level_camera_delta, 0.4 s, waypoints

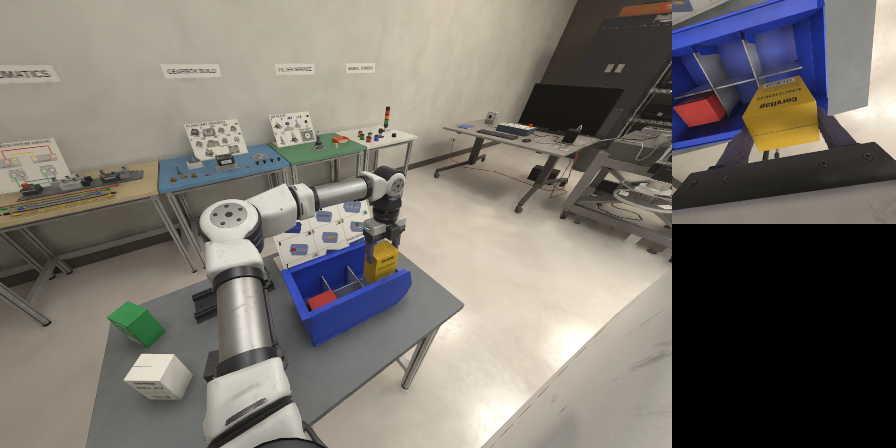R 137 459 482, 4 100 -8, 88 0 47, 79. Base. Head -28 36. Camera 685, 0 59 81, 100 0 0

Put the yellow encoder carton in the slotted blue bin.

R500563500500500500497
